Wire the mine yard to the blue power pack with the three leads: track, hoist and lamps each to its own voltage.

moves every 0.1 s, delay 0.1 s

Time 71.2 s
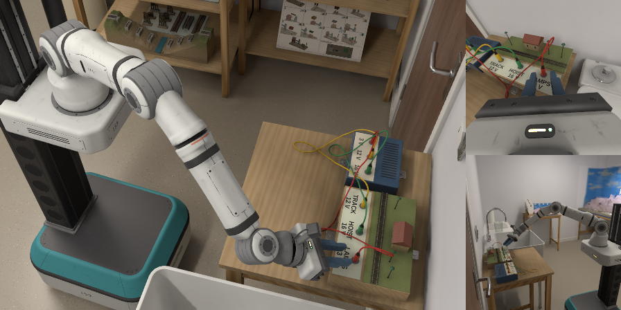C552 R565773393584551518521500402028e465692442

R484475496496500517515
R487476498496500517500
R487476498497499517516
R487475498497499517500
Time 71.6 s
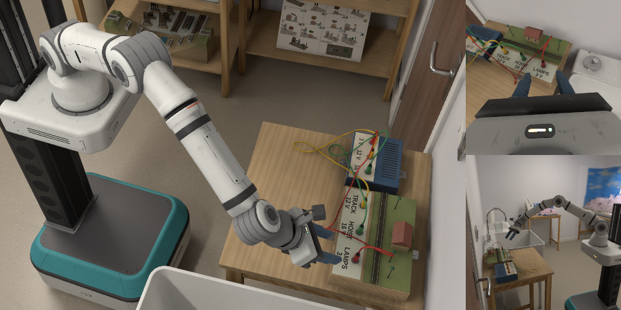C552 R556762392569571514520500402051e461680447

R487477497497500516515
R488477498497500516500
R489481498497500514507
R492487498498500510500
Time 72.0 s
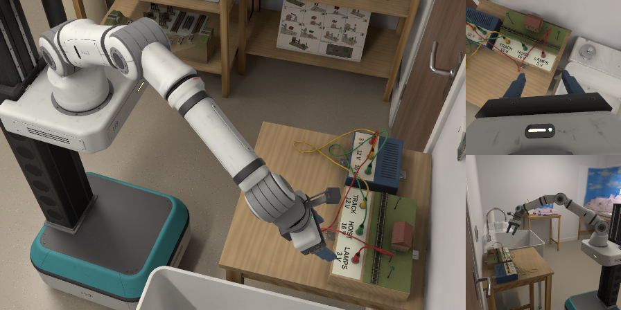C552 R551753391553584512521501402075e461676450

R495492499499500506500
hold
hold
hold
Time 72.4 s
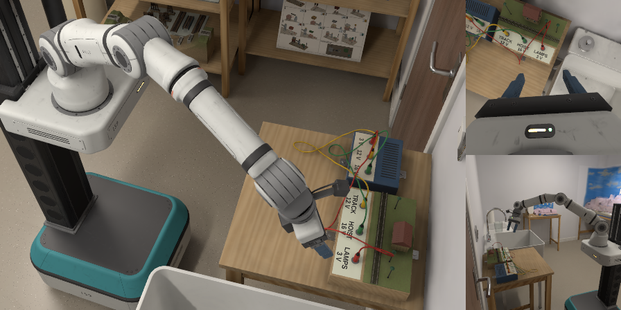C552 R549747390541591509520501402080e462676451

hold
hold
hold
hold
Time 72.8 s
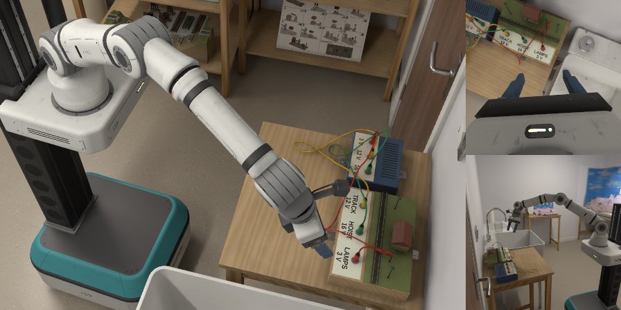C552 R549748390541591509521501402080e462676451

hold
hold
hold
hold
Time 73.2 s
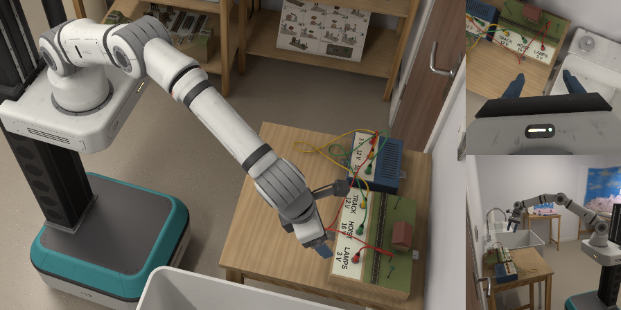C552 R549748390541591509521501402080e462676451

done
